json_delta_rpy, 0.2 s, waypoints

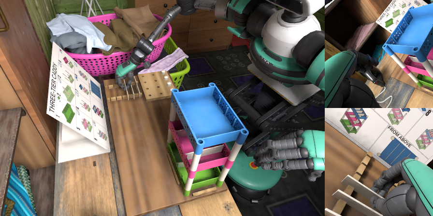R 624 -342 54, 0 0 -100, 98 -17 0, 0, tips 15 39 124, 24 54 125, 7 53 126, -10 40 64, -21 39 58. L 520 364 360, 17 -18 -97, -67 70 -25, 96, tips 15 12 123, 21 -106 124, 4 -106 125, -12 -107 122, -28 -104 102. Base. Camera 863 449 752, -34 -61 -72, -89 45 4

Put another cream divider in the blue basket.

{"right": {"position": {"x": 0.4, "y": 0.2, "z": 35.7}, "rotation": {"roll": -0.5, "pitch": -0.1, "yaw": 0.0}, "thumb": {"thumb_x": 1.7, "thumb_y": 11.9, "thumb_z": -4.4}, "index": {"index_x": -0.8, "index_y": -4.9, "index_z": -2.1}, "middle": {"middle_x": -1.2, "middle_y": -6.5, "middle_z": -3.4}, "ring": {"ring_x": 0.1, "ring_y": -0.5, "ring_z": -4.6}, "little": {"little_x": 1.0, "little_y": 0.0, "little_z": -3.0}}, "left": {"position": {"x": 0.2, "y": -0.1, "z": 0.5}, "rotation": {"roll": 0.0, "pitch": 0.2, "yaw": 0.1}}, "base": {"forward": 0.1, "left": 0.3, "turn_left": 0.0}}
